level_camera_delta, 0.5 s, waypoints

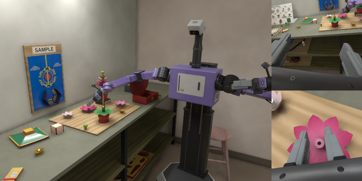R -378 575 1608, -76 65 -9, -12 0 99, 31. L 489 246 984, -94 15 31, 34 35 87, 94. Camera 1446, 0 27 96, 100 -2 0

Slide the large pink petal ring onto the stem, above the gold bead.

R499532500 L500500500
